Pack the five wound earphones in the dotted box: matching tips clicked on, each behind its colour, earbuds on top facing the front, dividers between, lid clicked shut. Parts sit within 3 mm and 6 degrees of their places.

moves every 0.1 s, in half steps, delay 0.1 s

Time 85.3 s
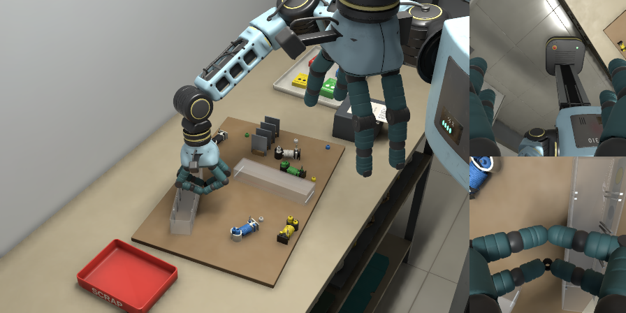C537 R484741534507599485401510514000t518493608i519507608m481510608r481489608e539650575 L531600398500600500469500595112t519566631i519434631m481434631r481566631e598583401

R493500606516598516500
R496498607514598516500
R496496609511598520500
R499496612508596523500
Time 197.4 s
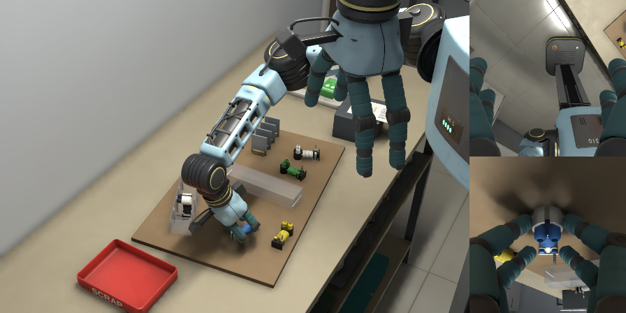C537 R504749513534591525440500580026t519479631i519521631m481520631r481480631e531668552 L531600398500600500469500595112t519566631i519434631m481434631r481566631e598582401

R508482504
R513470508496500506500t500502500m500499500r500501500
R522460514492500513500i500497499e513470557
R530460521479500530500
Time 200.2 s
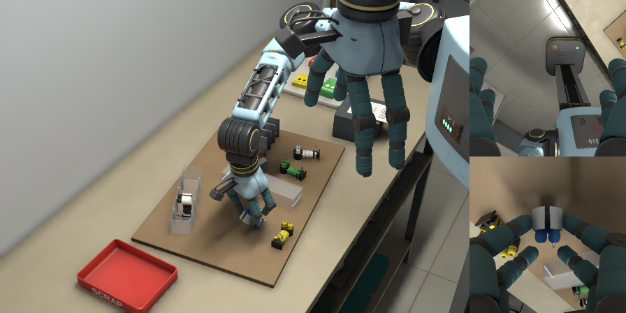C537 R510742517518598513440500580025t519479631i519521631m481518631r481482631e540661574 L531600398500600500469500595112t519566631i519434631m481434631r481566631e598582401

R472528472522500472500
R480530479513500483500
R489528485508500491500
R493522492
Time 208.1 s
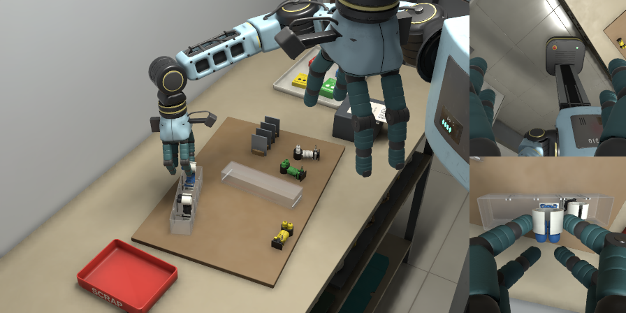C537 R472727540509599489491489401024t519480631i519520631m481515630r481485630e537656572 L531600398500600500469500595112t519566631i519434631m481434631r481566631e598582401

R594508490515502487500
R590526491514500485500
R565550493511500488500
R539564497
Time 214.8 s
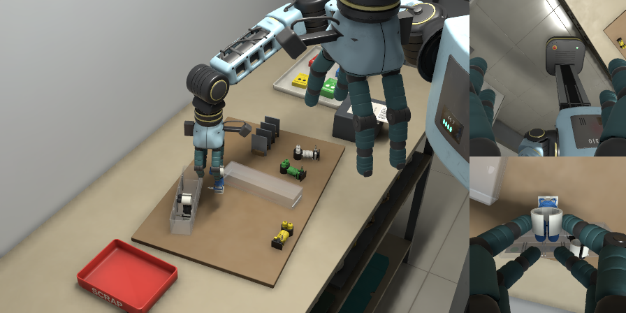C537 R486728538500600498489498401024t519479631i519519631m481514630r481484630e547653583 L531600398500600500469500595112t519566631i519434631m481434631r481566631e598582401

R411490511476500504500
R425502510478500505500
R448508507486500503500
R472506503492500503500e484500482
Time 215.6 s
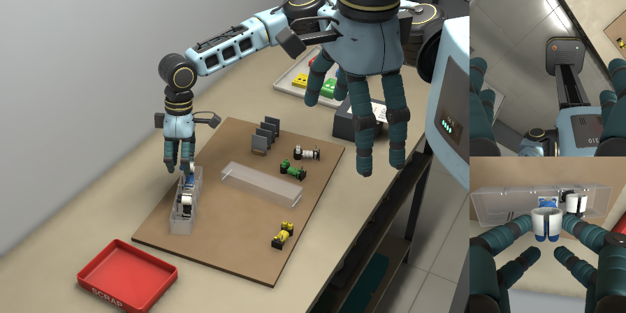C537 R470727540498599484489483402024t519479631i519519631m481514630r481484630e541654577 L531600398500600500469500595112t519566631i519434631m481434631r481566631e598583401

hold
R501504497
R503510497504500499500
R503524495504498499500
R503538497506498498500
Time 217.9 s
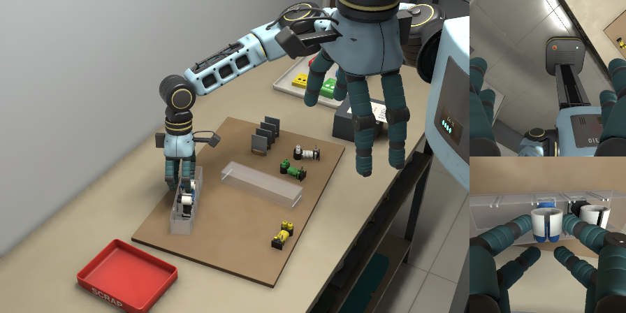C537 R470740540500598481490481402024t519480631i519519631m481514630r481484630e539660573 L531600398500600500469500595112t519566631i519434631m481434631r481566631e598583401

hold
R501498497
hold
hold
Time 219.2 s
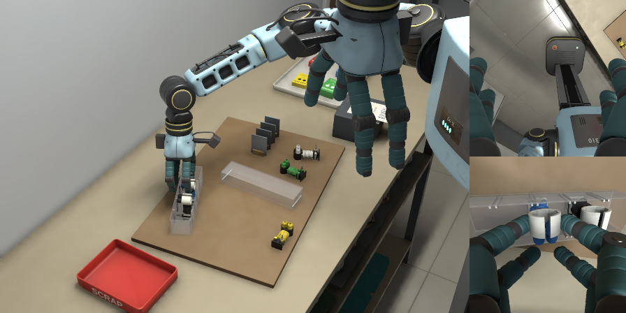C537 R470741540500598481490481402023t519480631i519518631m481514630r481484630e539660573 L531600398500600500469500595112t519566631i519434631m481434631r481566631e598583401

hold
Rt500499500i500503500m500505500r500496500
Rm500505501
Rr500497501
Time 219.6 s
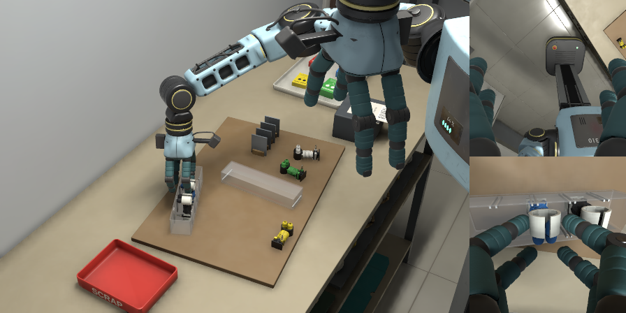C537 R470741540500598481490481402029t519477631i519522631m481519630r481480630e539660573 L531600398500600500469500595112t519566631i519434631m481434631r481566631e598583401

Ri500501500m500503501
Rm500502500r500498501
Rm500502500
hold
Rr500499500
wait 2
R504492499
R504484499
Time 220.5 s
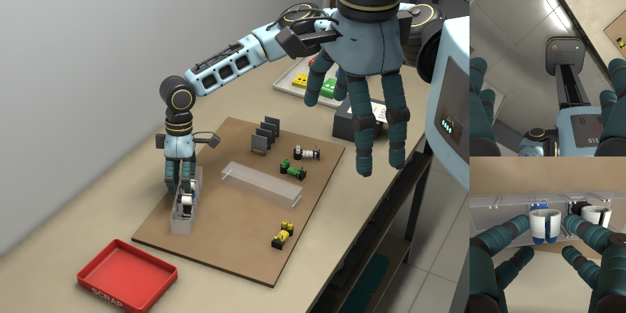C537 R470741540500598481490481402031t519477631i519523631m481523631r481477631e539660573 L531600398500600500469500595112t519566631i519434631m481434631r481566631e598583401

R504468499
R502452499500498500500
R502444499501488504500
R504442499500472506500
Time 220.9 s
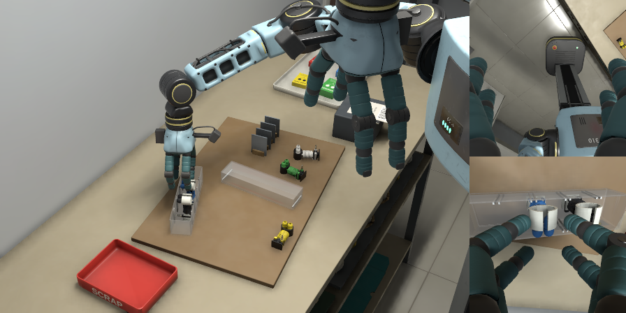C537 R470736540500598481491481402031t519477631i519523631m481523631r481477631e540659574 L531600398500600500469500595112t519566631i519434631m481434631r481566631e598583401

R503456497501448510500
R506470498503426514500
R508484497502410518500
R509490497503400520500
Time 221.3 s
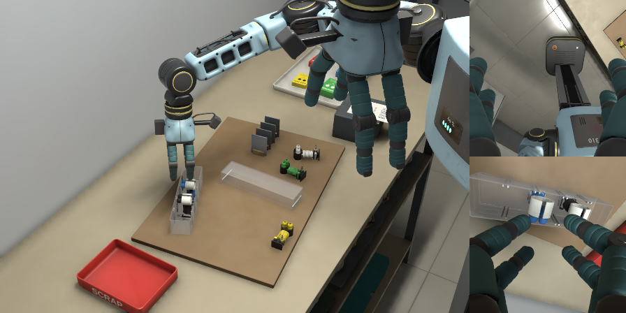C537 R470729540500598481520482404030t519477631i519523631m481523631r481477631e540656576 L531600398500600500469500595112t519566631i519434631m481434631r481566631e598583401

R512494498503396520500e504492505
R515494499504394520500
R517496501504392520500
R518498503504394520500
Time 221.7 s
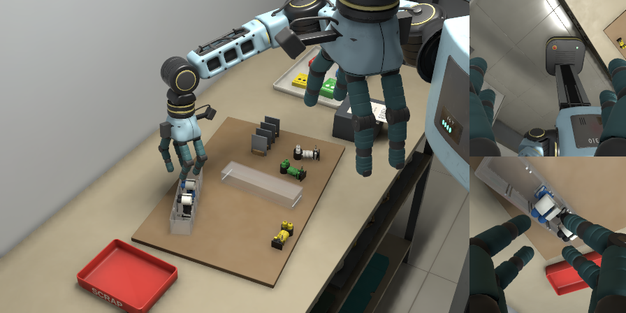C537 R472729539499598482570488429031t519477631i519523631m481523631r481477631e541655577 L531600398500600500469500595112t519566631i519434631m481434631r481566631e598583401

R518502504504400518500
R517508507503410516500
R515512506502432512500
R509514503501456508500
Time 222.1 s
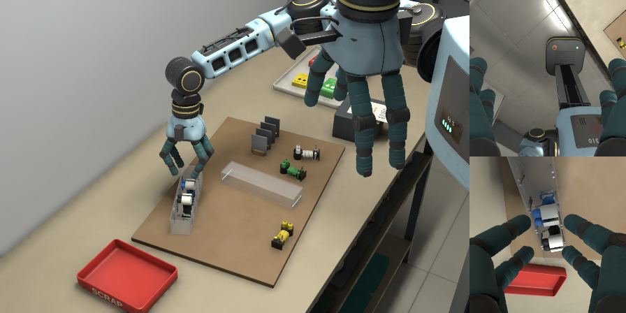C537 R474729540499599484597497475031t519477631i519523631m481523631r481477631e543655579 L531600398500600500469500595112t519566631i519434631m481434631r481566631e598583401

R507510502501478504500
R504506501501490502500
hold
hold
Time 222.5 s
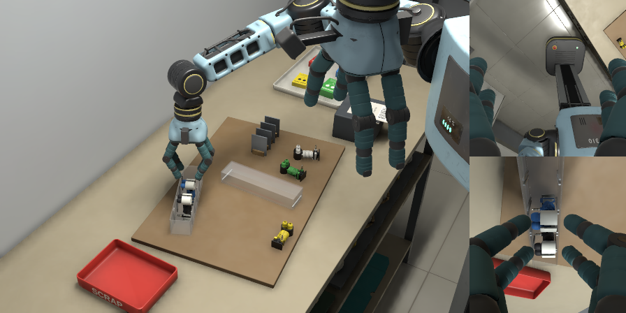C537 R475731541499599484599500489031t519477631i519523631m481523631r481477631e544655579 L531600398500600500469500595112t519566631i519434631m481434631r481566631e598583401

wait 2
Rt500498501i500502501m500502501r500498501
Rt500488503i500513503m500513503r500487503
Rt500474503i500528503m500528503r500472503
Rt500465500i500537500m500537500r500463500
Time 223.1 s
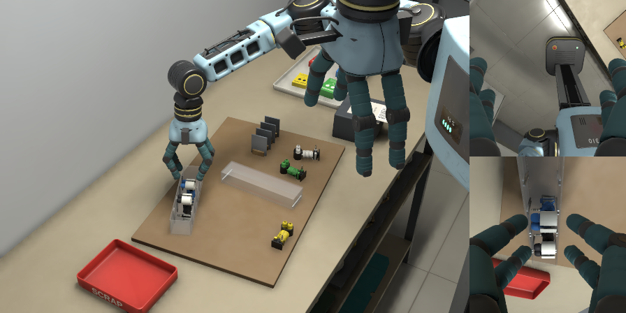C537 R475731541499599484599500489043t519470633i519529633m481529633r481471633e544656579 L531600398500600500469500595112t519566631i519434631m481434631r481566631e598583401

Rt500469497i500533497m500532497r500467497
hold
Ri500510497
Rm500504499r500496499
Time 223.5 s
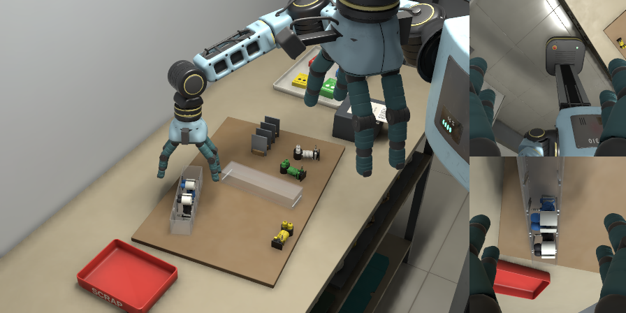C537 R475731541499599484599500489112t519436631i519564632m481563632r481436632e544656579 L531600398500600500469500595112t519566631i519434631m481434631r481566631e598583401

Rt500499500
Rt500512500i500488500m500488500r500512500
hold
Rt500511500i500488500r500512500
Rt500511499i500489499m500490499r500510499
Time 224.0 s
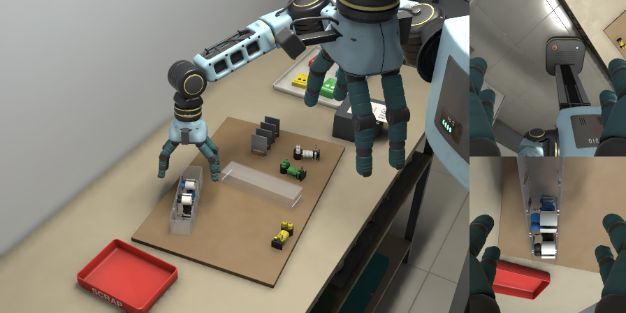C537 R475731541499599484599500489098t519444632i519558632m481557632r481442632e544656579 L531600398500600500469500595112t519566631i519434631m481434631r481566631e598583401

Rt500511497i500489499m500489498r500511499
Rt500512493i500489494m500488494r500511495
Rt500516484i500487487m500486487r500513488
Rt500515484i500483483m500484483r500517483
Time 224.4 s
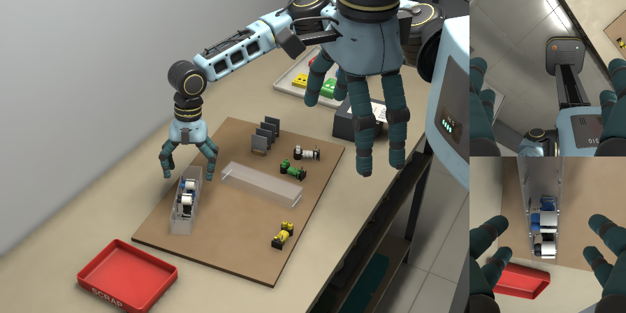C537 R475731541499599484599500489072t519457628i519545630m481545630r481454630e544656579 L531600398500600500469500595112t519566631i519434631m481434631r481566631e598583401

Rt500512487i500486485m500486485r500514485
Rt500509492i500490489m500490489r500511488
Rt500508495i500492493m500492493r500508492
Rt500504498i500492496m500492497r500508496
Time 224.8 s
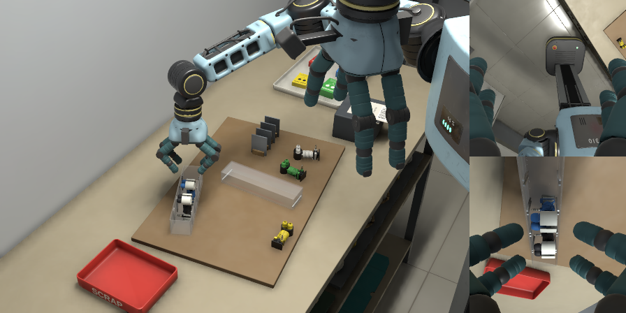C537 R475731541499599484599500489039t519473612i519528613m481528613r481472614e544656579 L531600398500600500469500595112t519566631i519434631m481434631r481566631e598583401

Rt500503499i500498498m500498498r500502498
Rt500502500i500498499m500496499r500503499
Rt500502499i500497498m500498498r500502498
Rt500504498i500493497m500494497r500506497
Rt500502499i500497499m500498499r500502499
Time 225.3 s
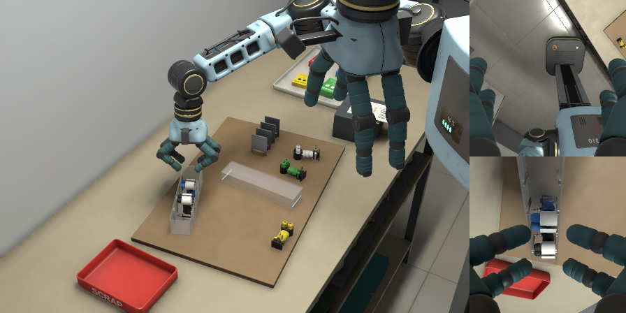C537 R475731541499599484599500489027t519479609i519522609m481521609r481478609e544656579 L531600398500600500469500595112t519566631i519434631m481434631r481566631e598583401

Rt500503498i500496498m500495498r500505498
R503498495t500498501i500502501m500501501r500499501
R501500489m500502502
R499504479501502502500t500498502i500502502r500498502
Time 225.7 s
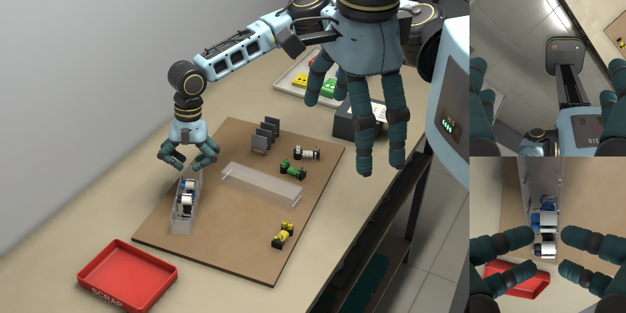C537 R475731541499599484599500489021t519481608i519519608m481518607r481481608e544656579 L531600398500600500469500595112t519566631i519434631m481434631r481566631e598583401

R499510471501504502500
R499518466
R499528473500504500500
R500534481
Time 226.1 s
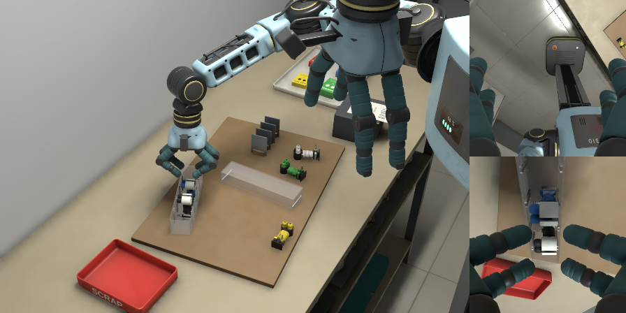C537 R474733537498599484599500488024t519480609i519520609m481520609r481480609e542657578 L531600398500600500469500595112t519566631i519434631m481434631r481566631e598583401

R503536491
R503530497
R503522497
hold
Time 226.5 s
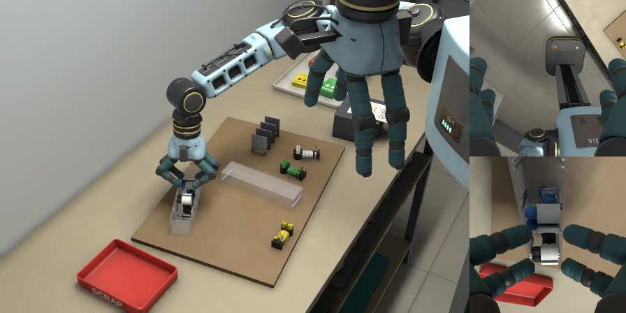C537 R474739535498599484599500487024t519480609i519520609m481520609r481480609e541659575 L531600398500600500469500595112t519566631i519434631m481434631r481566631e598583401

hold
R502500499
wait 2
Rt500505500i500495500m500495500r500505500
hold
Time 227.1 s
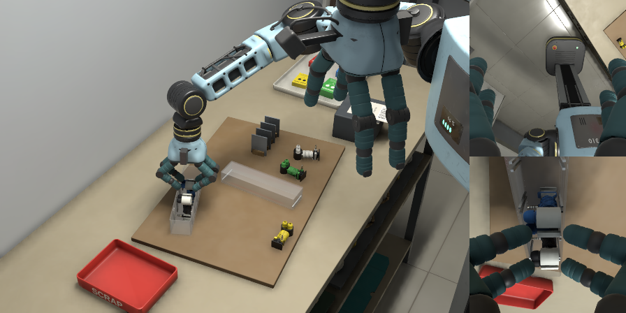C537 R474740535498599484599500487024t519480609i519520609m481520609r481480609e541660575 L531600398500600500469500595112t519566631i519434631m481434631r481566631e598583401

Rt500505500i500495500m500495500r500505500
Rt500505500i500495500m500495500r500505500
Rt500505500i500495500m500495500r500505500
Rt500503500i500499500m500495500r500505500
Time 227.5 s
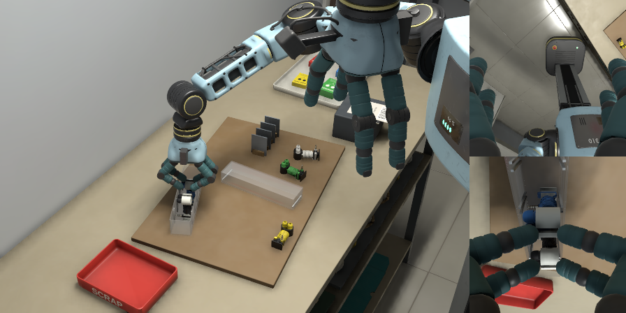C537 R474740535498599484599500487013t519486609i519515609m481515609r481485609e541660575 L531600398500600500469500595112t519566631i519434631m481434631r481566631e598583401

Rt500499500i500501500m500495500r500505500
Rm500495500r500505500
Rm500495500r500505500
Rm500495500r500505500
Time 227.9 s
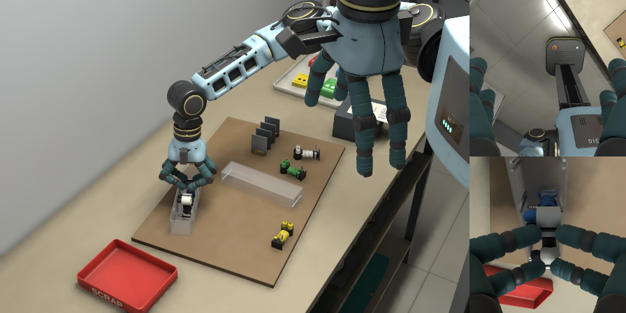C537 R474740535498599484599500487011t519487609i519514609m481509609r481491609e541660575 L531600398500600500469500595112t519566631i519434631m481434631r481566631e598583401

Rt500502499i500497499m500499499r500501499
Rt500503499m500499498r500501498
hold
R502496499t500502499i500497499
R501494497
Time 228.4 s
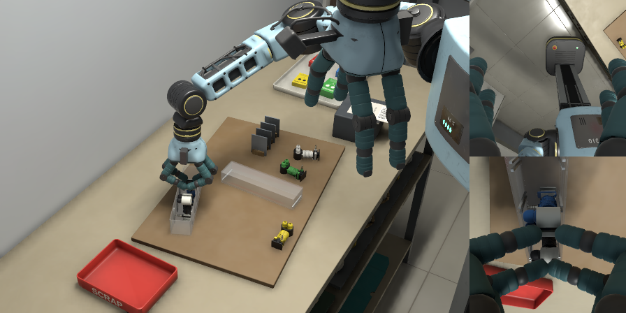C537 R474740535498599484599500487010t519488609i519514609m481507609r481493608e541660575 L531600398500600500469500595112t519566631i519434631m481434631r481566631e598583401

R502494493500498500500
R503494489
R503494484
R503496482500498500500e491496491
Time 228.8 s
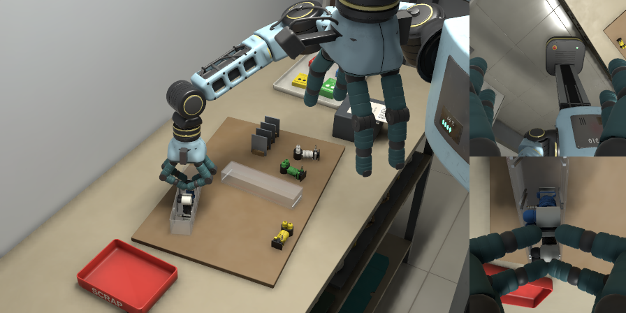C537 R474740534498599484599500488010t519488609i519514609m481507608r481493608e541660575 L531600398500600500469500595112t519566631i519434631m481434631r481566631e598583401

R503498484
R504498486500498500500
R503498491
hold
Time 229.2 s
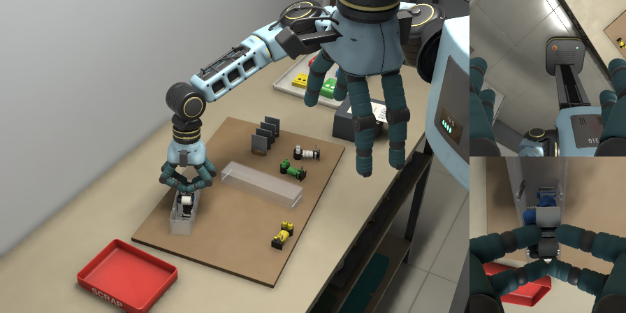C537 R474739532498599484599500488010t519488609i519514609m481507608r481493608e540659574 L531600398500600500469500595112t519566631i519434631m481434631r481566631e598583401

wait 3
R502500499
R502502499
hold
R502502499
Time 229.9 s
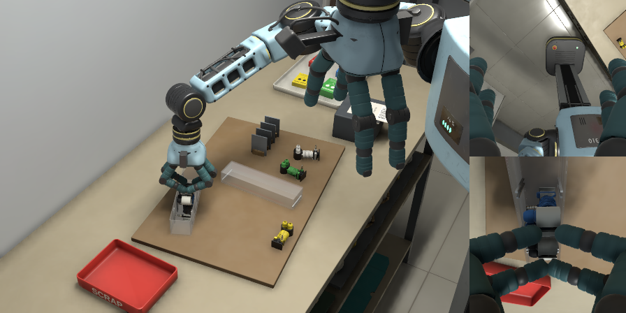C537 R474740531498599484599500489010t519488609i519514609m481507608r481493608e539659574 L531600398500600500469500595112t519566631i519434631m481434631r481566631e598583401

hold
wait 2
Rt500501500i500498499
Rt500500501i500500501m500499500r500499500
Rt500498500i500502500m500502500r500498500
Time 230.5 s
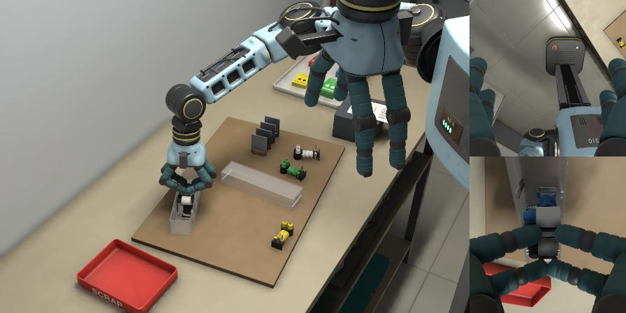C537 R474740531498599484599500489010t519488609i519514609m481507608r481493608e539659573 L531600398500600500469500595112t519566631i519434631m481434631r481566631e598583401

Rt500495500i500505500m500505500r500496500
Rt500490500i500510500m500513500r500488500
Rt500492500i500507500
Rt500497500i500503500
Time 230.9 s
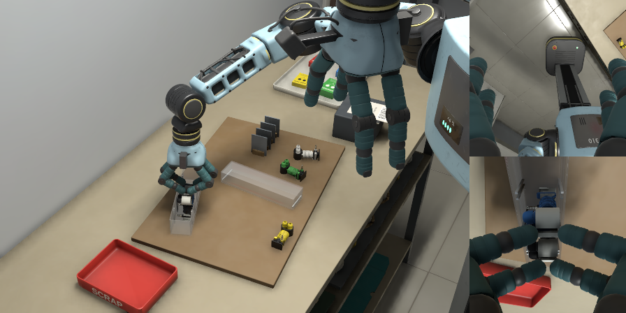C537 R474740531499599484599500489019t519483609i519518609m481511609r481489608e539660573 L531600398500600500469500595112t519566631i519434631m481434631r481566631e598583401

hold
R504494499
R504488499
R503480503
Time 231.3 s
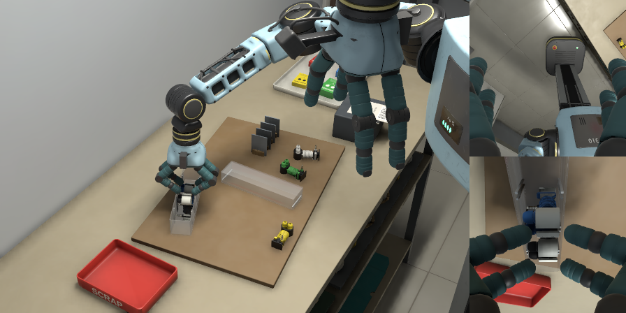C537 R474740531499599484599500489025t519480609i519521609m481520609r481480609e539659573 L531600398500600500469500595112t519566631i519434631m481434631r481566631e598583401

R503470509r500500501
R504462518
R506460525
R505464528
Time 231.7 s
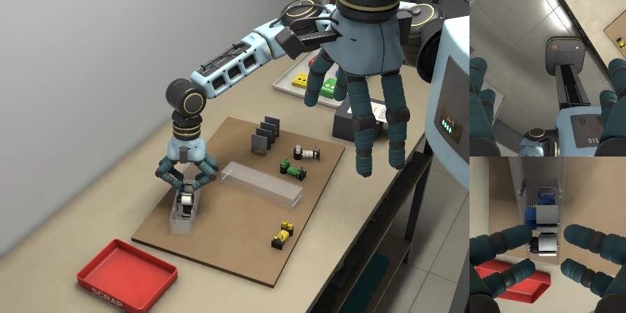C537 R474737533498599484599500489025t519480609i519521609m481520609r481480609e540658575 L531600398500600500469500595112t519566631i519434631m481434631r481566631e598583401

R506472523
R506480517
hold
R503494503
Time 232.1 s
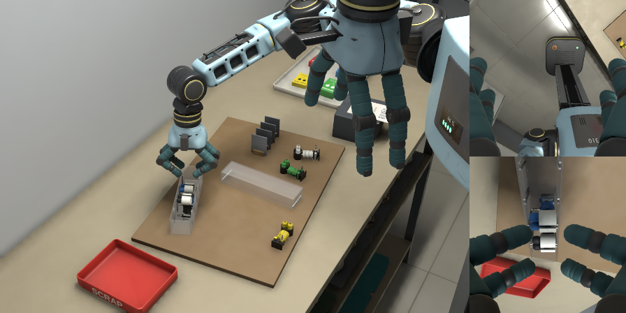C537 R475732537498599484599500489025t519480609i519521609m481520609r481480609e542656578 L531600398500600500469500595112t519566631i519434631m481434631r481566631e598583401

hold
hold
R502484499
R502468499
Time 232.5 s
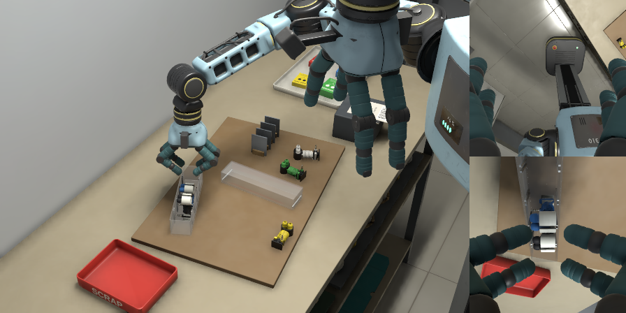C537 R475731537498599484599500489025t519480609i519521609m481520609r481480609e542656578 L531600398500600500469500595112t519566631i519434631m481434631r481566631e598583401

R502456499
R503454497
R503466497
R504480499
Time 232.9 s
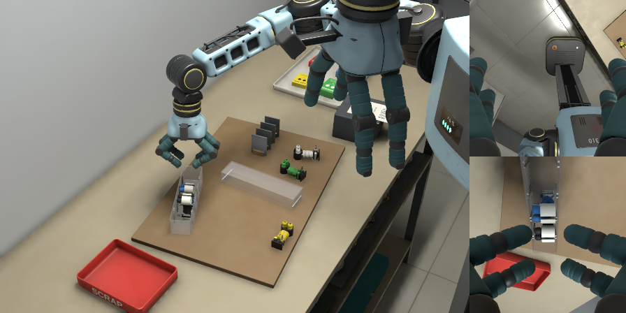C537 R475725537498599484599500489025t519480609i519521609m481520609r481480609e543654579 L531600398500600500469500595112t519566631i519434631m481434631r481566631e598583401

hold
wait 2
Rm500500501r500499500
Rt500495507i500505507m500505508r500494507
Rt500481518i500519518m500519519r500480518
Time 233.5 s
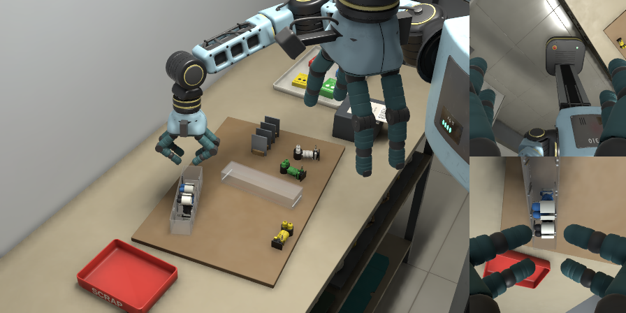C537 R475724537498599484599500489025t519480609i519521609m481520609r481480609e543653580 L531600398500600500469500595112t519566631i519434631m481434631r481566631e598583401

Rt500466521i500535521m500536521r500464521
Rt500462515i500536516m500537516r500464516
Rt500474505i500530506m500530506r500470506
hold
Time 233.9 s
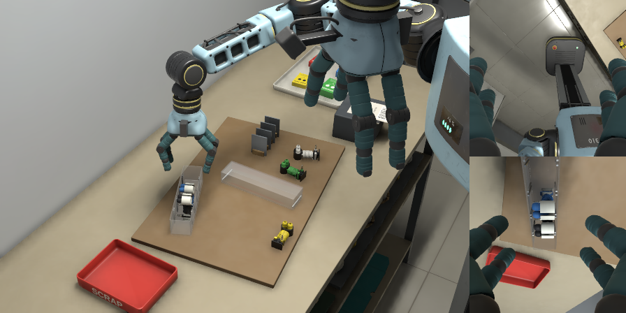C537 R475724537498599484599500489085t519448631i519549631m481549631r481450631e543653580 L531600398500600500469500595112t519566631i519434631m481434631r481566631e598583401

Rt500495499m500508499
hold
R504498501t500504500i500494500m500494500r500506500
R515500508501508497500t500512500i500488500m500488500r500512500
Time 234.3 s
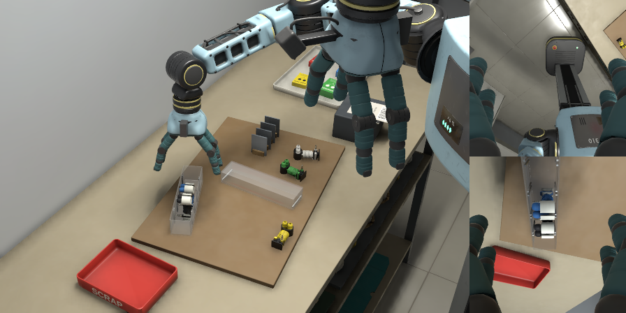C537 R475724537498599484599500489112t519435631i519566631m481566631r481434631e543653580 L531600398500600500469500595112t519566631i519434631m481434631r481566631e598583401

R534502518502518493500i500488500m500488500r500512500
R563504538503536484500t500511500i500489500m500489500r500511500
R590508556505552477500t500511500i500489500m500489500r500511500
R611508573509564472500t500511500i500489500m500489500r500511500
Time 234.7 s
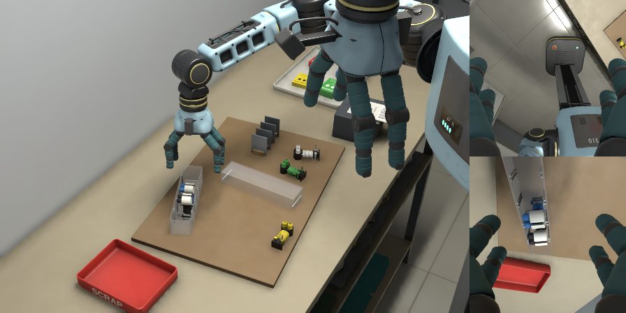C537 R481724541501599485597495477088t519449631i519553631m481552631r481447631e546653582 L531600398500600500469500595112t519566631i519434631m481434631r481566631e598583401

R621510580513570468500t500511500i500489500m500489500r500511500
R628510582514572466500t500511500i500489500m500489500r500511500
R628510582516574465500t500511500i500489500m500489500r500511500
R628510580518574466500t500512500i500489500m500489500r500511500
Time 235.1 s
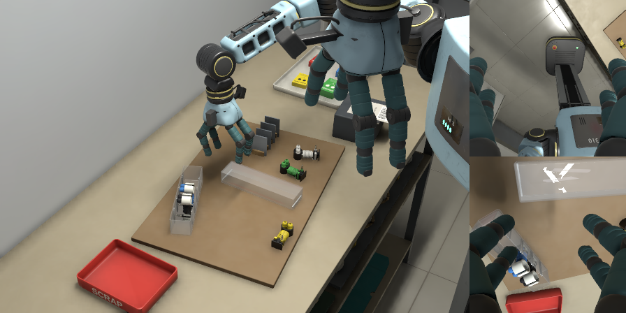C537 R499726554512599489580484443062t519462631i519540631m481540632r481460631e557648591 L531600398500600500469500595112t519566631i519434631m481434631r481566631e598583401

R628508580521572468500t500511500i500488500m500488500r500512500
R627508578523572469500t500506500i500489500m500489500r500511500
R625508578527572468500t500504500i500494500m500494500r500506500
R625510576530574469500t500504499i500496499m500496499r500504499e561468518
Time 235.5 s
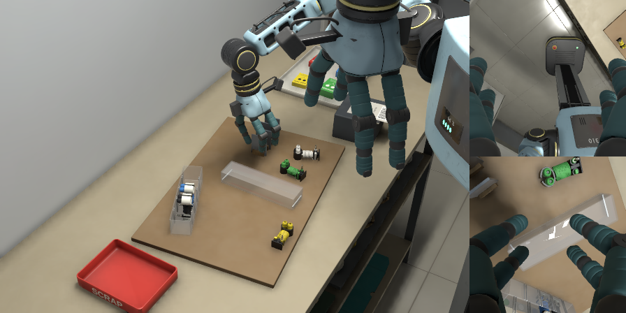C537 R519728566524597492549481415038t519474632i519527632m481527632r481472632e568642596 L531600398500600500469500595112t519566631i519434631m481434631r481566631e598583401

R620512576532574470500t500502499
R610518571531570473500
R598528560528562476500t500499500i500499500r500501500
R571546544521546482500
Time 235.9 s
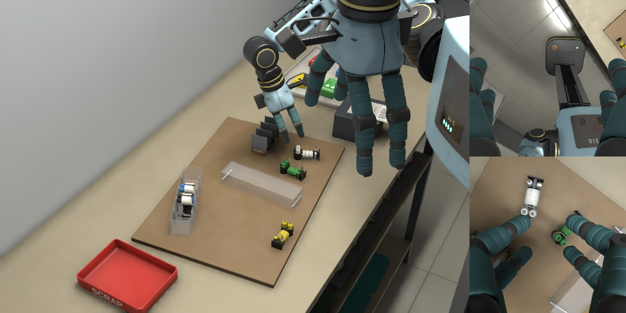C537 R537730578537593496509492401033t519476631i519525631m481525631r481475631e577637599 L531600398500600500469500595112t519566631i519434631m481434631r481566631e598583401

R547558528515528489500
R523558513509514495500
R511548507
R506530500502502499500
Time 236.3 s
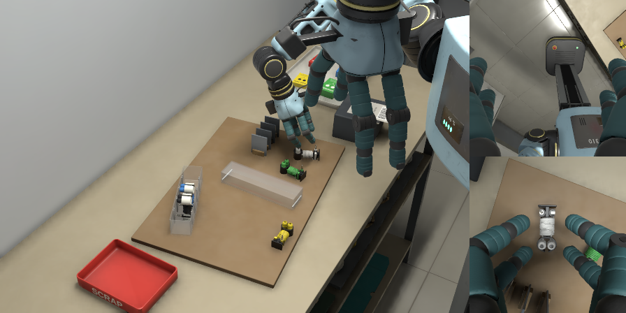C537 R545739583542591497493500400033t519476631i519524631m481525631r481476631e577637599 L531600398500600500469500595112t519566631i519434631m481434631r481566631e598583401

R504514499
hold
hold
hold
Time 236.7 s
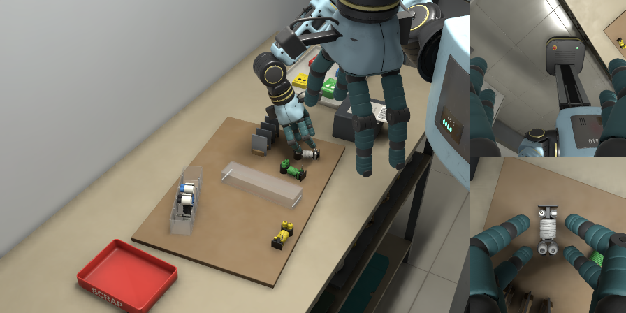C537 R545742583542590497492500400033t519476631i519524631m481525631r481476631e575639598 L531600398500600500469500595112t519566631i519434631m481434631r481566631e598583401

R502498499
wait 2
R502506499
R500514500
R500528500
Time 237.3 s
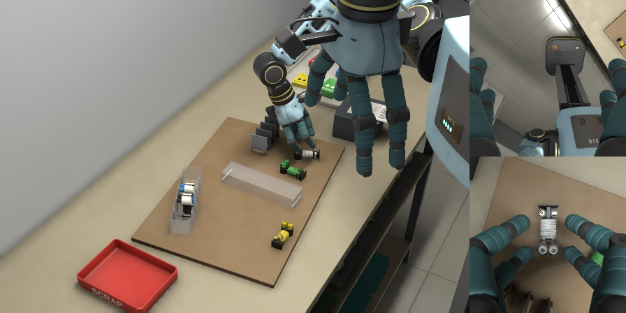C537 R545742583542591497492500400033t519476631i519524631m481525631r481476631e575639598 L531600398500600500469500595112t519566631i519434631m481434631r481566631e598583401

R500536500
R500536500
R502528499
R502516499501502502500
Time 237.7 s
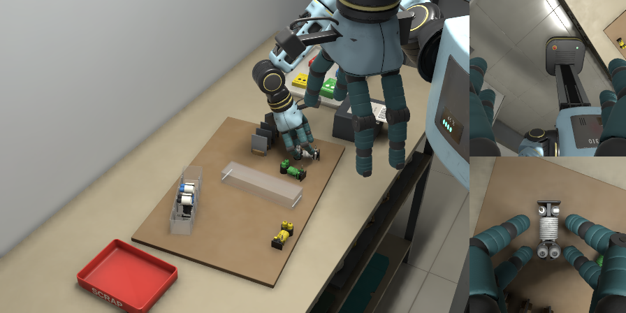C537 R544748583543590497492500400033t519476631i519524631m481525631r481476631e572641597 L531600398500600500469500595112t519566631i519434631m481434631r481566631e598583401

hold
hold
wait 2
Rt500504500i500495500m500496500r500505500
hold
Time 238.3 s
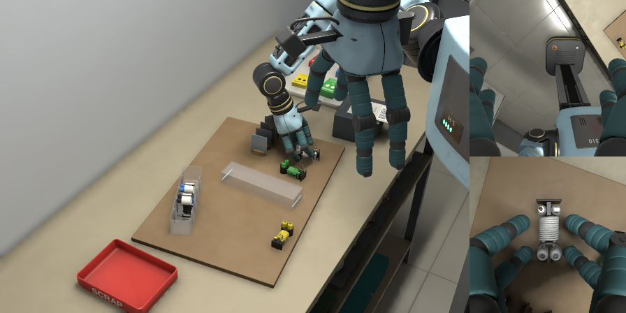C537 R544749583542591496491500400033t519476631i519524631m481525631r481476631e571642597 L531600398500600500469500595112t519566631i519434631m481434631r481566631e598583401

R503498497t500504500i500496500m500496500r500504500
Rt500501500m500499500
Rm500499500
hold
